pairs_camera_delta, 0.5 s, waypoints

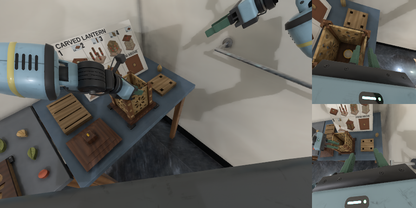R 191 -252 434, -60 13 79, 55 -65 52, 55. L -77 -56 533, 47 7 88, 72 54 -43, 24. Base. Head -7 52. Camera 551, 0 -62 -79

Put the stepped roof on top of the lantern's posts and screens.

R: position x=+0 y=+0 z=+0 | L: position x=-45 y=+15 z=-44 rotation rx=+0.1 ry=-0.3 rz=-0.4 grip=+40 | base forward=+0 left=+0 turn_left=+0.0
